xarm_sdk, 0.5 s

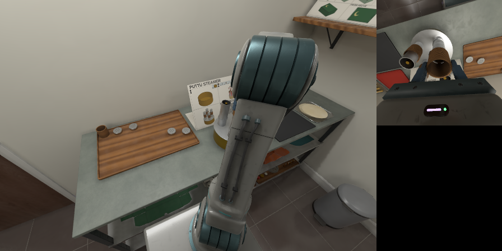R 413 -329 1127, 14 -1 -99, 13 99 0, 59. Base. Head -23 44. Camera -1 118 1545, 66 -28 -70, -39 -92 0
arm.set_servo_cartesian([412.7, -328.8, 1126.8, 179.8, 8.0, 172.6])
arm.set_gripper_position(454)
base.move(0.0, 0.0, 0.0)
head.move(-23.1, 44.4)

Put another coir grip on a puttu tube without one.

arm.set_servo_cartesian([412.9, -328.9, 1115.9, 179.8, 8.1, 172.6])
arm.set_gripper_position(379)
base.move(-0.1, 0.0, 0.0)
